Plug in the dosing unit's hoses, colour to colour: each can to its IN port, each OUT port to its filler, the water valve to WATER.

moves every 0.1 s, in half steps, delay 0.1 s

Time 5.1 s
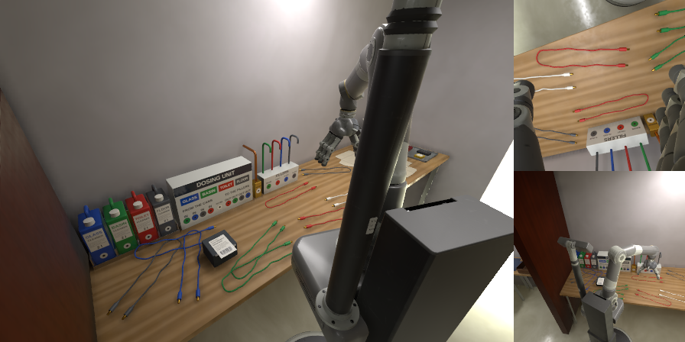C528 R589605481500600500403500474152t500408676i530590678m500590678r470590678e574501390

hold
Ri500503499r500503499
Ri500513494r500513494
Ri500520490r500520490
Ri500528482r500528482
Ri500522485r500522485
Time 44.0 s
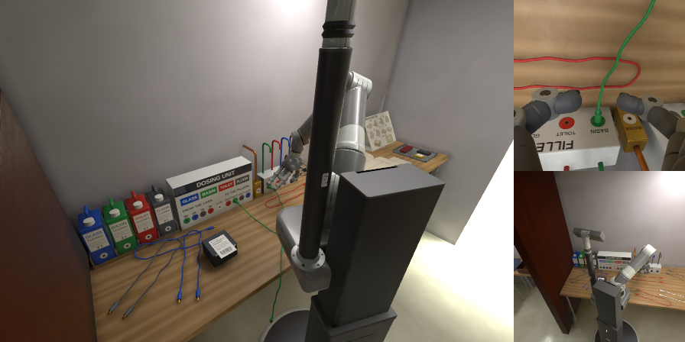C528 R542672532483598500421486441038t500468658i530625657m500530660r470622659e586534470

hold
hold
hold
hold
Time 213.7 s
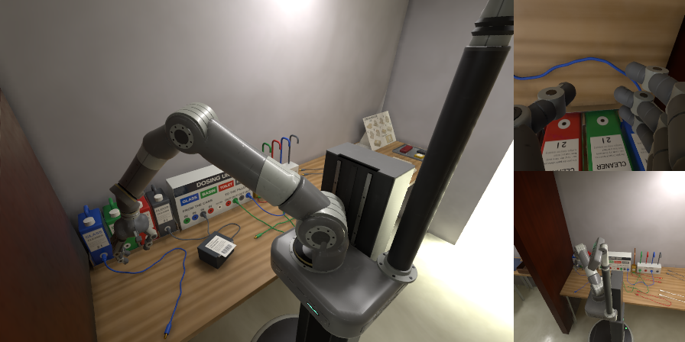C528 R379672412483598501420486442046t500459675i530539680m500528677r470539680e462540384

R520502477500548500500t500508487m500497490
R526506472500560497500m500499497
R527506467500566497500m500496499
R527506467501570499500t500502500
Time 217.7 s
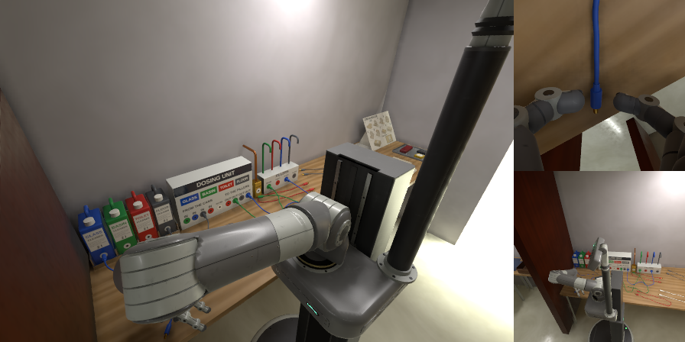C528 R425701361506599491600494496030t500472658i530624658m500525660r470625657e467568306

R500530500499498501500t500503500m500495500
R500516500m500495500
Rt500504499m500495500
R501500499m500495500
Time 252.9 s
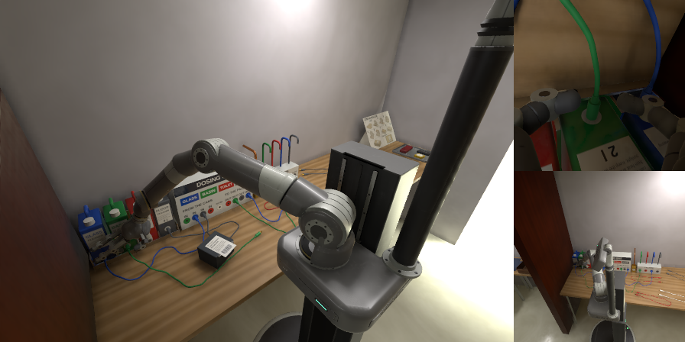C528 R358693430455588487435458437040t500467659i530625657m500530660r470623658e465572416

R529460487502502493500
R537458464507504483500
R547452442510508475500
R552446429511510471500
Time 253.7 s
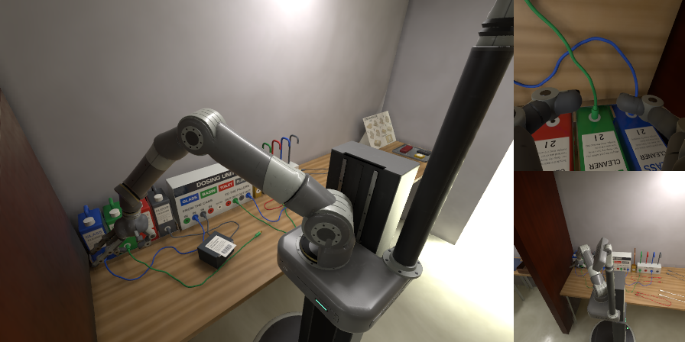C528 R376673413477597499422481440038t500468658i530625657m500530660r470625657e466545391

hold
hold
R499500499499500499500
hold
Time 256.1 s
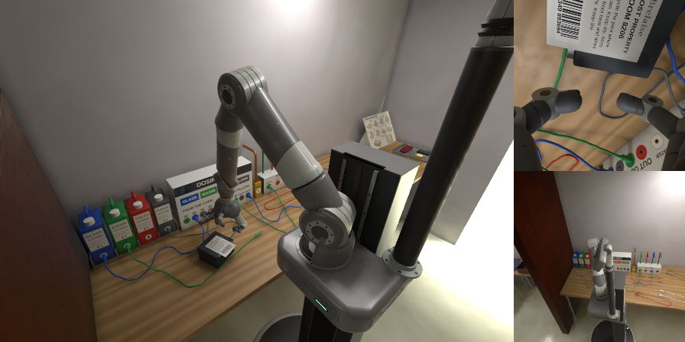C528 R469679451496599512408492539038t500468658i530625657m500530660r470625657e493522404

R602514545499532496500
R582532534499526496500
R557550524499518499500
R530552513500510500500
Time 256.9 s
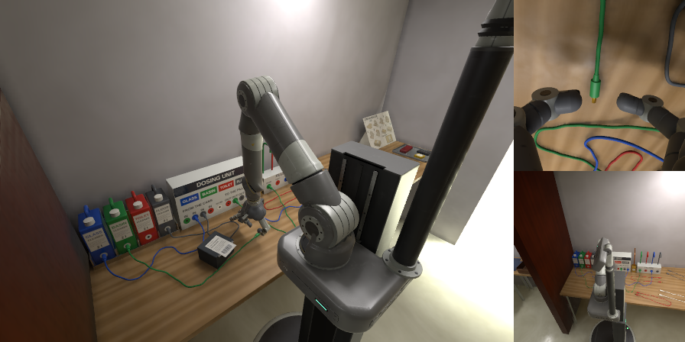C528 R495693462501599510423494563038t500468658i530625657m500530660r470625657e501530424

hold
R500518500503504497500t500505500m500495500
R501538501504508496500
R500544500504506496500
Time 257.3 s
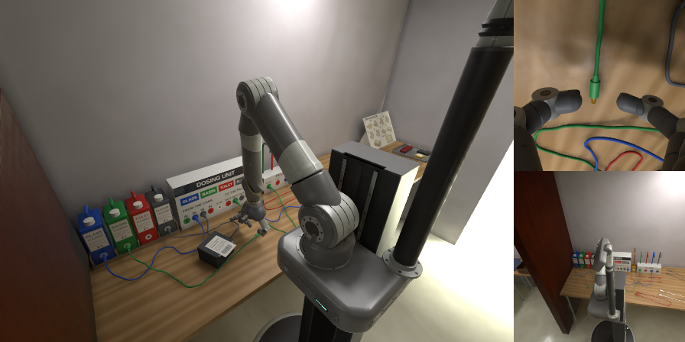C528 R495694462502599511424494564037t500469658i530625657m500529660r470625657e499532424

R503542500504504496500t500503500m500495500
R503534500t500503500m500495500
R500528500500502500500m500495500
R500516500t500503499m500495500
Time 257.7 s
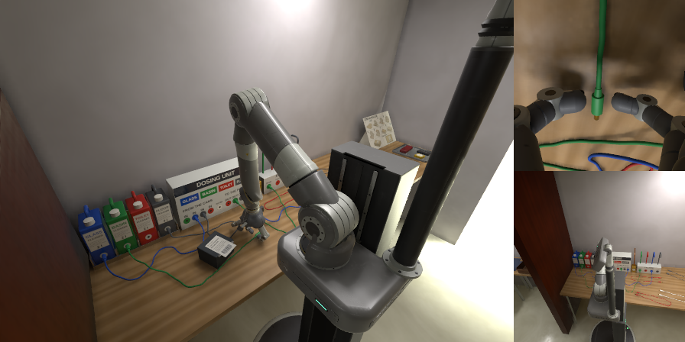C528 R496704462505599514426494567026t500474658i530625657m500523660r470625657e494539428

Rt500504499m500495500
Rt500504500m500495500
Rt500504500m500495500
Rt500504500m500495500
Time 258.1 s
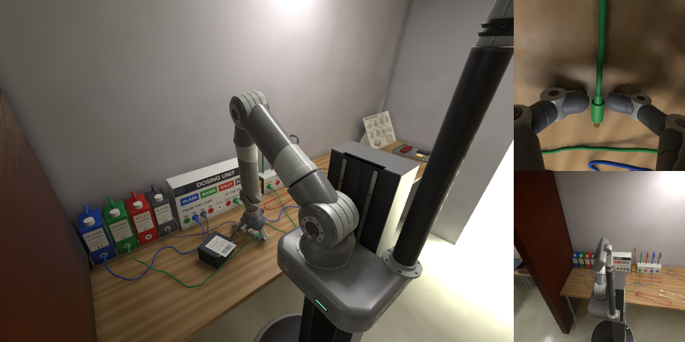C528 R496706462505599513426494567018t500477658i530625657m500518660r470625657e494541430

Rt500504500m500495500
Rt500504500m500495500
Rt500499500m500499500
Rt500503498i500498502m500495497r500497503
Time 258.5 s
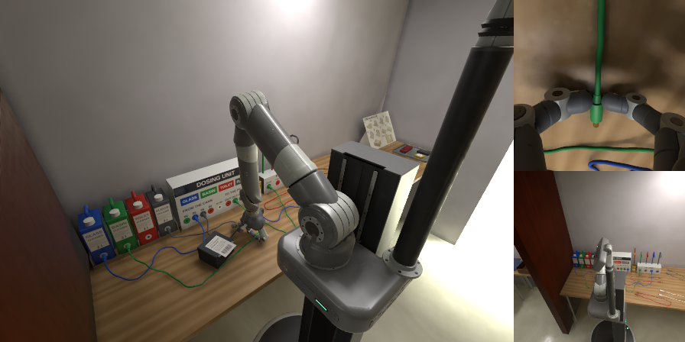C528 R496706462505599513426494567008t500481658i530625657m500512660r470625657e494541430

R500500500t500506496i500494505m500490494r500493506
Rt500509494i500491507m500486491r500493506
Rt500507496i500492507m500489494r500492506
Rt500506498i500492506m500491496r500492506
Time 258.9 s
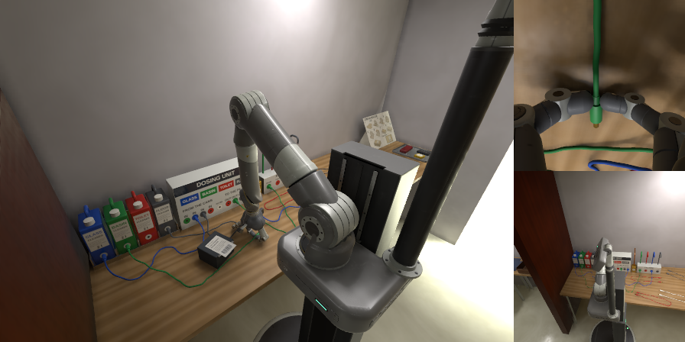C528 R496706462505599513426494567006t500481658i530621660m500511659r470621660e494541430

Ri500492506r500492506
R500496500t500507498i500492505m500491496r500492505
R500474500t500509496i500492505m500488493r500492505
R500450497t500511494i500492505m500484491r500492505
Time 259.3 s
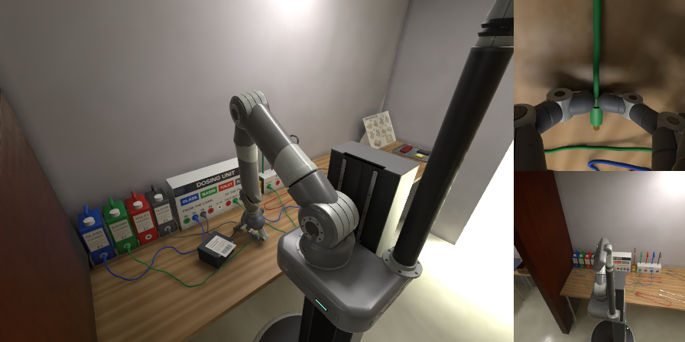C528 R496706462504599514426494567003t500483657i530613667m500509659r470612667e494541429

R498432491500498500500t500508496i500492505m500488494r500492505
R494420481500494500500t500509496i500492504m500487493r500492504
R488420454500486500500t500511494i500495503m500484490
R481426425499480501500t500513493i500497502m500481488
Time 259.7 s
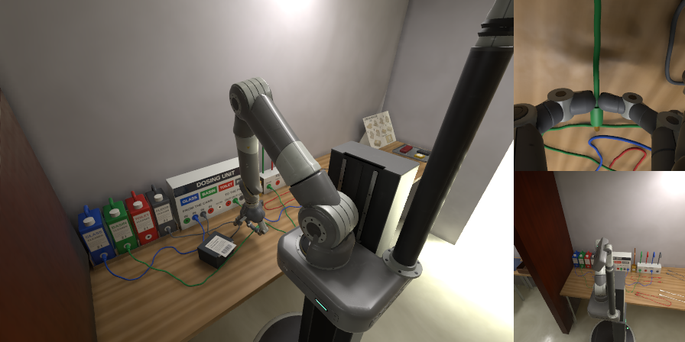C528 R495691460504599514425494565002t500484658i530602673m500509659r470601674e496529419

R475434407499474501500t500514492i500497501m500479486r500496502
R473440398497470500500t500516490i500499500m500476484
R470442395497468500500t500514492m500478486r500498501
R464442395496468501500t500512493i500500499m500481489r500502499
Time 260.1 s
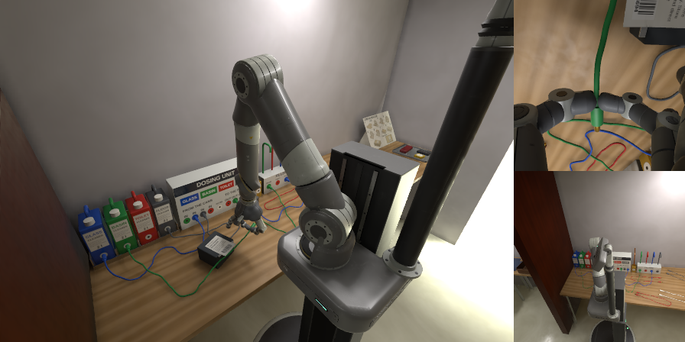C528 R490675441500599514414493550000t500485658i530597675m500508659r470596676e501514399

R450444405496464501500t500511494i500502499m500483490r500505497e544460420
R432446421497458500500t500508496i500505497m500487493r500507496e540472437
R409454453497456500500t500506497i500508496m500490495r500509495
R388466480497454500500t500504498i500509495m500494497r500510495
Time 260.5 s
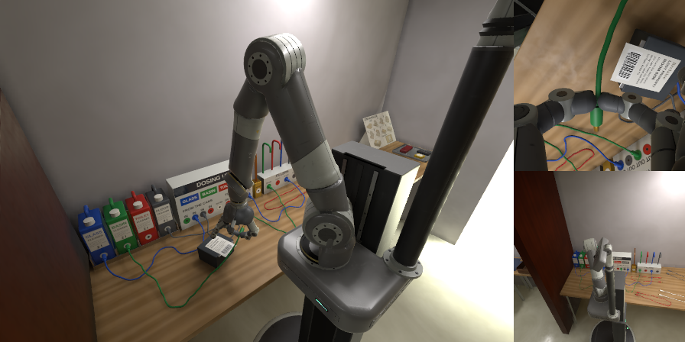C528 R479663420495599511403492524000t500485658i530600674m500508660r470599674e511505380

R378476502497454497500i500510494m500494497r500511494
R379488518499456496500i500509494r500509494
R383512535499458496500i500508495r500506495
R395534551500458494500r500505496
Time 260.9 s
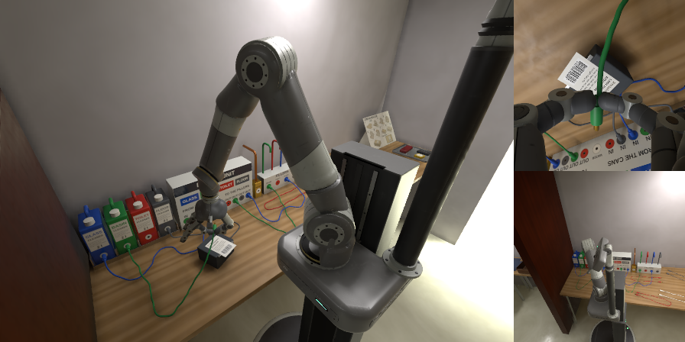C528 R453657419494599509401495489001t500484659i530610668m500509661r470611668e504508379

R410554565502462490500i500503498
R423568572503466489500
R431574576506468489500
R437576576508468490500
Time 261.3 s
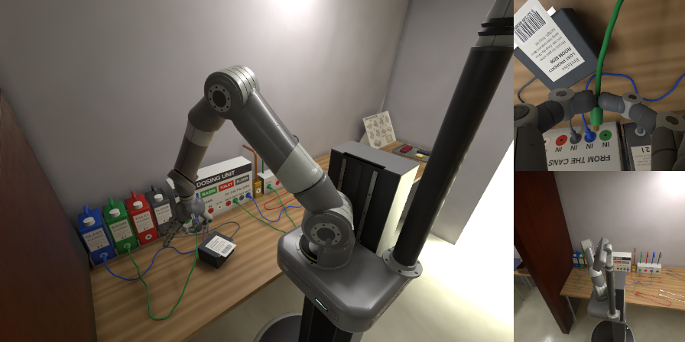C528 R432668432500600508408503460001t500484659i530616664m500509661r470616664e484523390

R440572573506472492500
R442564571507476493500
R450552561506482497500i500501499r500501500
R459540553504490499500
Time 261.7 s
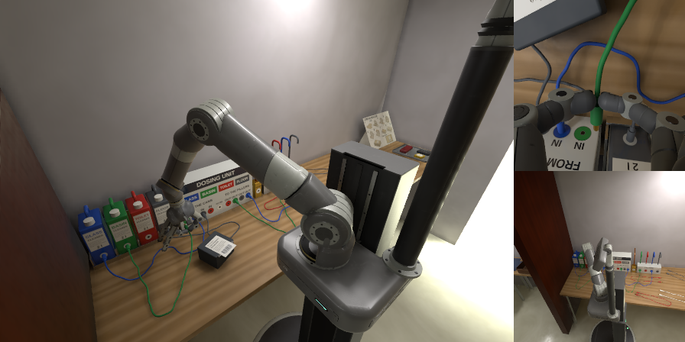C528 R419683449506599513420513442001t500484659i530616664m500509661r470616664e470543399

R469528547
R475520538r500501499
R486510521r500502498
R497504506i500500501
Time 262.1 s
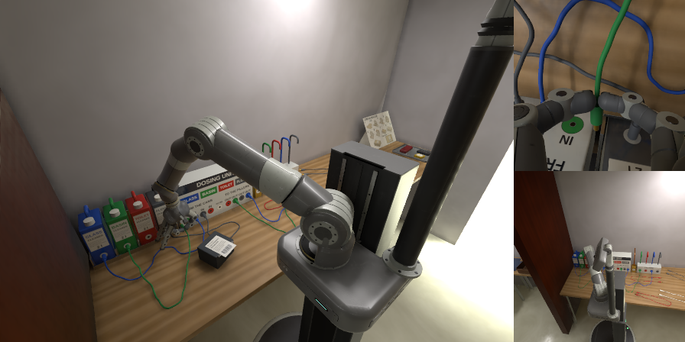C528 R411690459507599515423515438001t500484659i530617663m500509661r470617663e465555405

R500500500i500499501r500498501
Ri500497502r500496503
Ri500498501r500495503
Ri500498501r500497502
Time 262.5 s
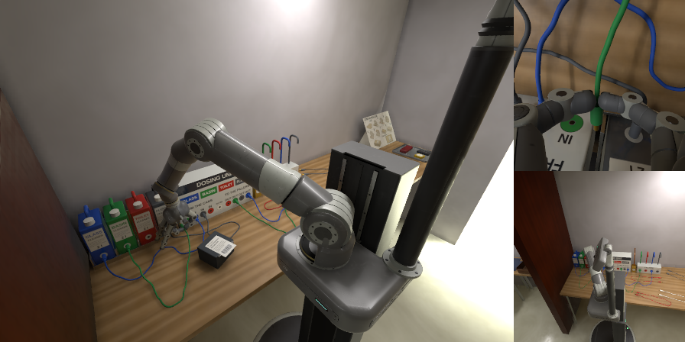C528 R410691459506599515423514438001t500484659i530615665m500509661r470617663e465556405

hold
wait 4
Ri500511492r500511492
Ri500512491r500511491
Ri500511491r500510492
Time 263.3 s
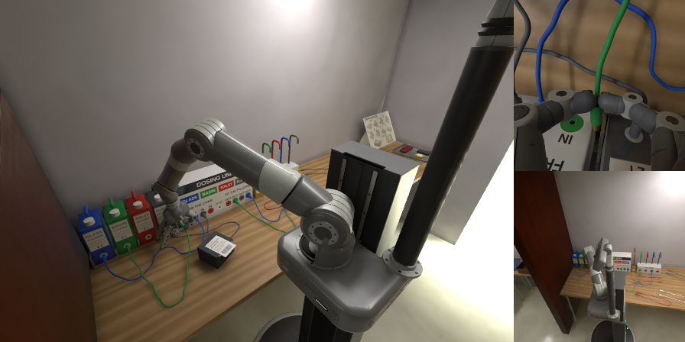C528 R410691459506599515423514438001t500484659i530619662m500509661r470620661e465556405

hold
Ri500502498r500505495
Rr500502498
Rr500501499
hold
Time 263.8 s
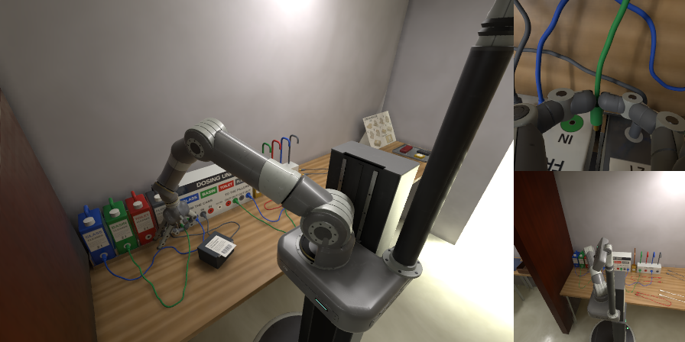C528 R410691459506599515423514438001t500484659i530626656m500509661r470624657e465556405

hold
R514506501
R530514503
R539520505
R541522506
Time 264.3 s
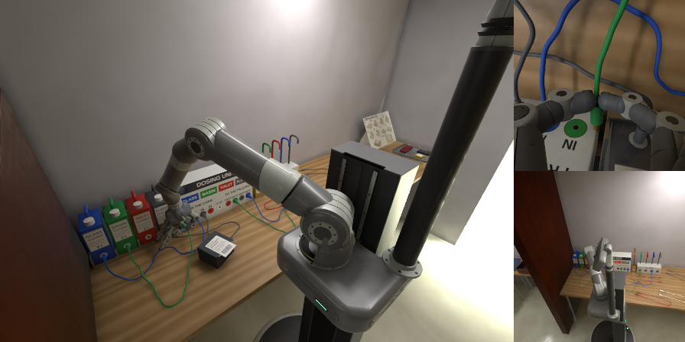C528 R414693460506599515423514438001t500484659i530626655m500509661r470625657e465555406

R529518514
R514514522
R500508524
R489502521
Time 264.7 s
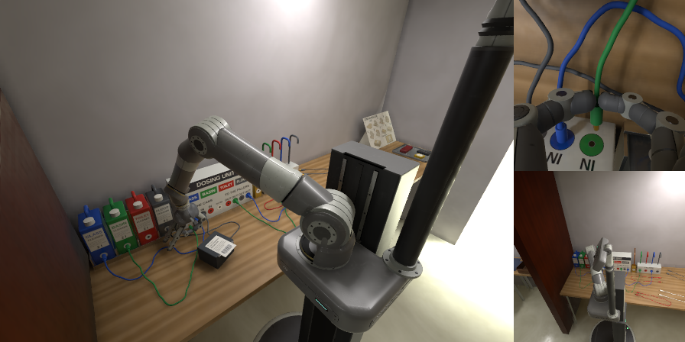C528 R420696462506599515423514438001t500484659i530626655m500509661r470625657e467555409

R489498512
hold
hold
hold
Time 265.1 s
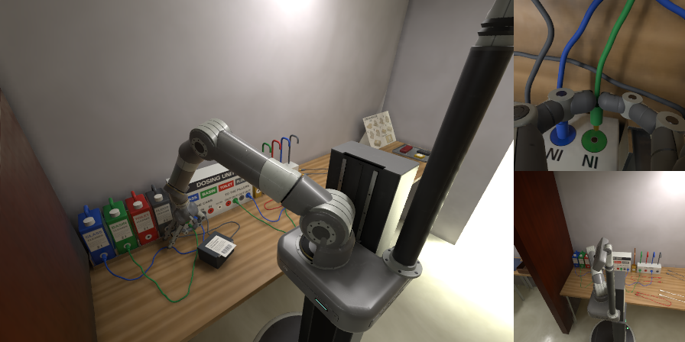C528 R418697466506599515423514438001t500484659i530626655m500509661r470625657e467558411

R494494508497502500500
R488490514496506498500
R488494516496506498500
R488500514
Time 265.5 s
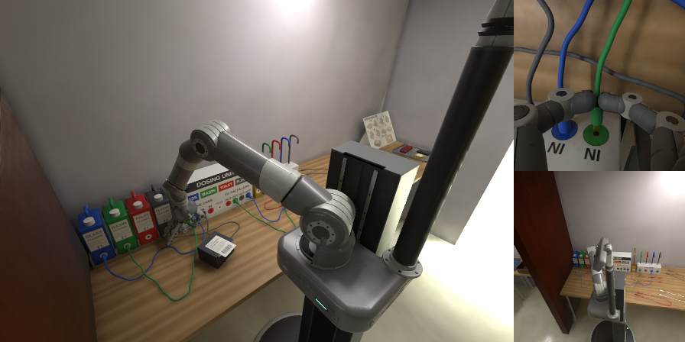C528 R416696468507599513421514440001t500484659i530626655m500509661r470625657e467559412

R491502514
R492504512r500506494
R495504507
hold
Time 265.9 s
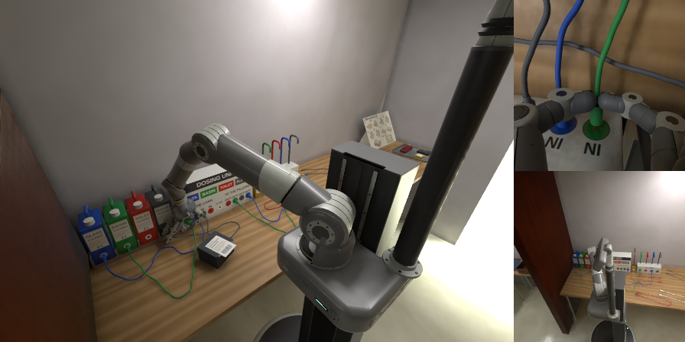C528 R415696470507599512421513441001t500484659i530626655m500509661r470628654e467562414

Rr500501499
Rr500497503
R497498503r500496504
R496496504501498501500
R496496504503496503500
R494494505506496503500
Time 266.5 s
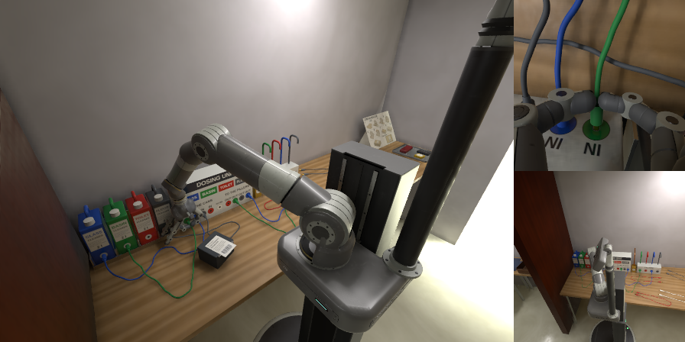C528 R415696470507599513421513440001t500484659i530626655m500509661r470627654e466562414

R491494505506496503500
R491492505506496503500
R490492509505496506500
R487490512505496506500
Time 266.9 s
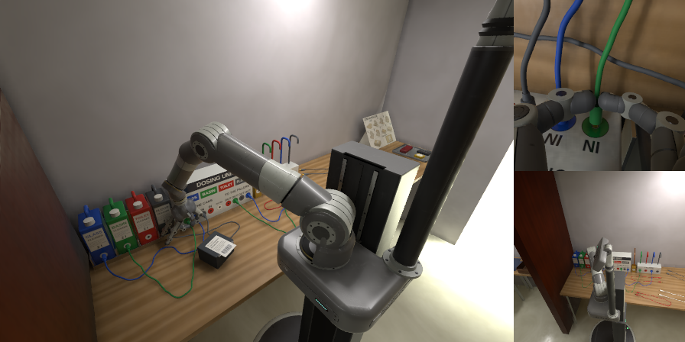C528 R414696471504599517422514439001t500484659i530626655m500509661r470627655e466561413

R488490514506496503500
R484488518504496502500
R479488522503496503500
R476486524504496504500
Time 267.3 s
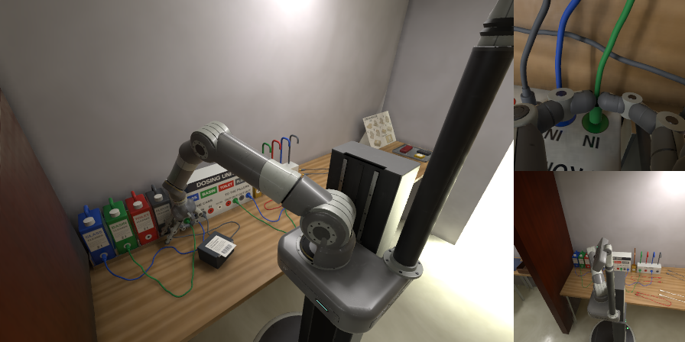C528 R413695472503598518423514438001t500484659i530626655m500509661r470627655e466560412

R478488523
R477488526
hold
R479488524504494504500t500504498
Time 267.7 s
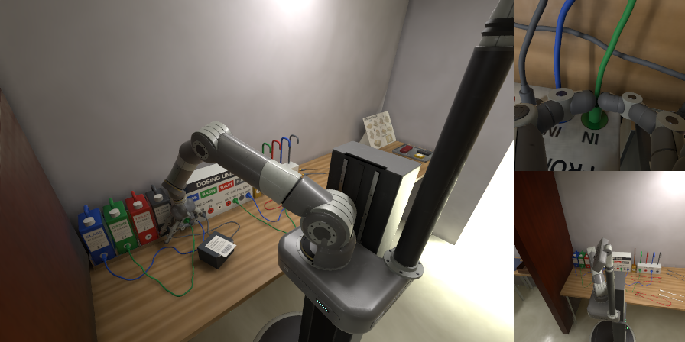C528 R413695472502598518423513438001t500484659i530626655m500509661r470627655e466561413

hold
hold
R485492516
R491494508
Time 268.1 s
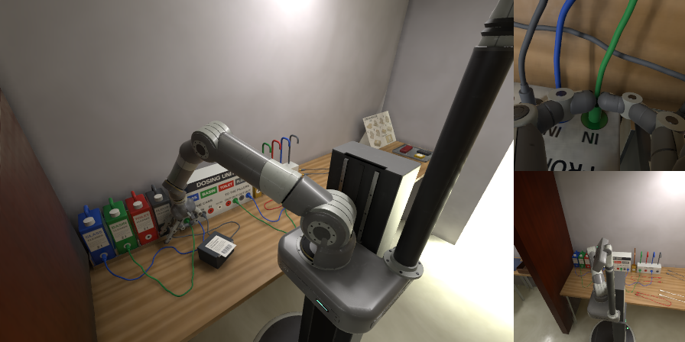C528 R413695472502598519423513437001t500484659i530626655m500509661r470627655e467560413

R499496501
R504500496
R506500495
hold
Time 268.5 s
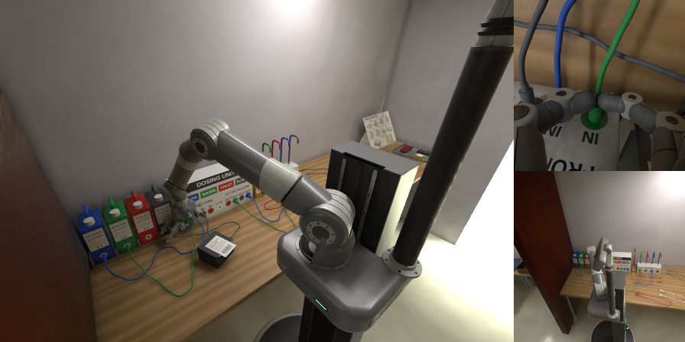C528 R413695472500598520424513436001t500484659i530626655m500509661r470627655e467558412

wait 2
Rt500500499i500498501m500506499r500498502
R501500499t500490499m500516499
Rt500480499i500499501m500526498
Rt500483500m500519500
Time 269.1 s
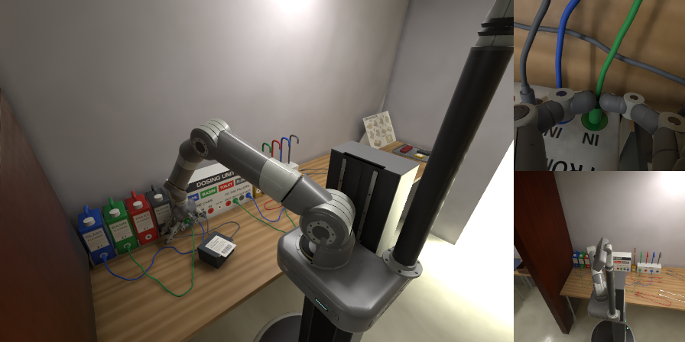C528 R413695471500598520424513436007t500483658i530624657m500513660r470626656e467558412

Rt500490500m500509500
R500496497t500497501m500501501
R502482493t500500501m500499501
R503466489t500501500
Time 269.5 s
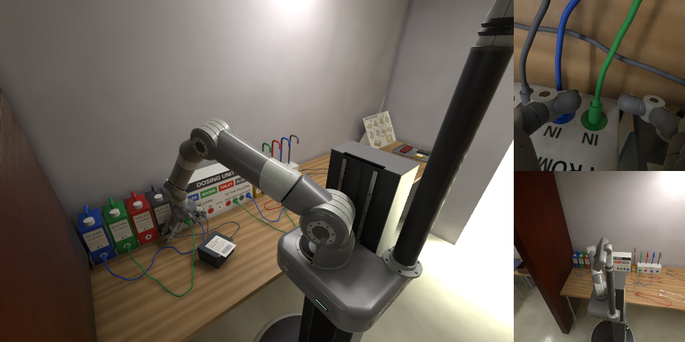C528 R413695471500598520424513436040t500468658i530625657m500531659r470625657e467558411

R508456485499502501500m500499500
R518456478496502504500
R539454465488502508500
R558452453482504513500
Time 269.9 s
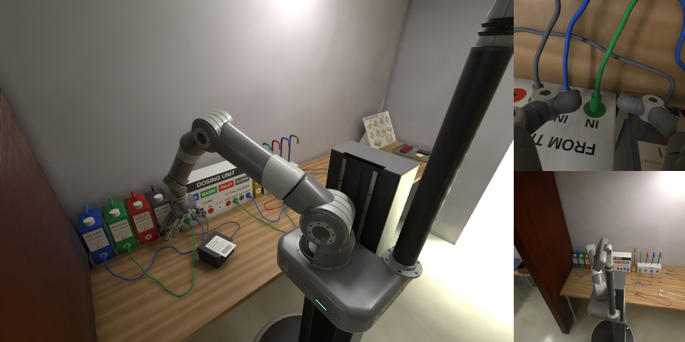C528 R415686468499598519423511437038t500468658i530625657m500530660r470625657e471549409

R569448448481506517500
R571452447479506519500
R556462458481504515500
R537474472487502509500
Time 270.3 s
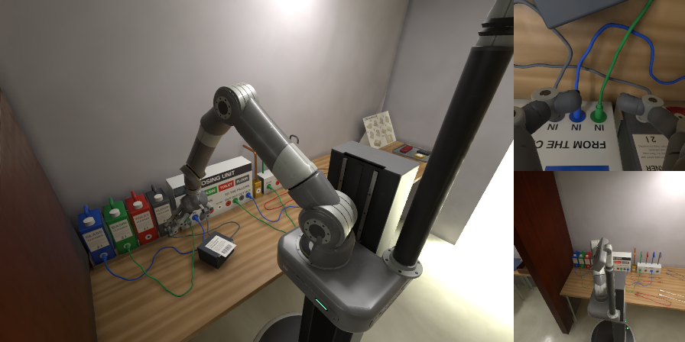C528 R429675456487599506421493439038t500468658i530625657m500530660r470625657e489531414

R516488485
R506498495496500501500
R501500499
hold
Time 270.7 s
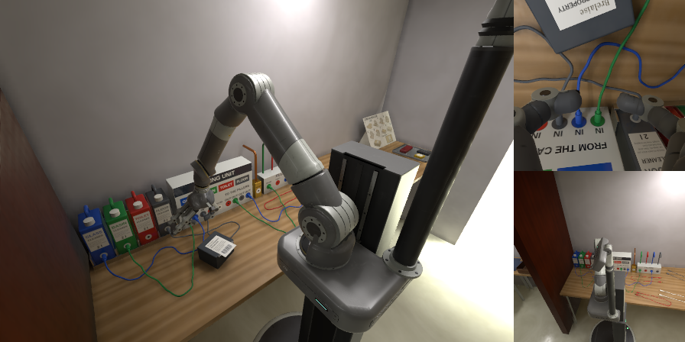C528 R434672452482598500421486440038t500468658i530625657m500530660r470625657e497526416

hold
B495500500
B487500500
B478500500
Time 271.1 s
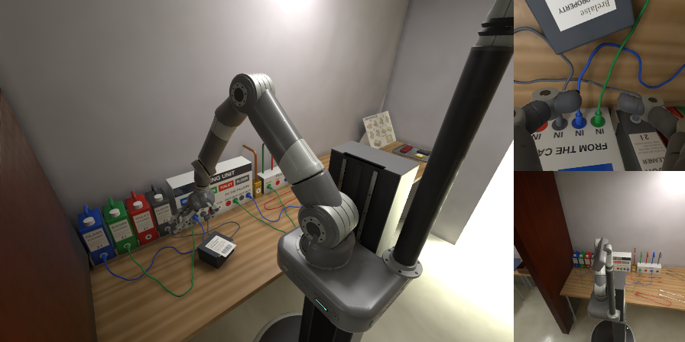C528 R434672452482598500421486440038t500468658i530625657m500530660r470625657e498526417

B470500500
B462500500
B455500500
B449500500
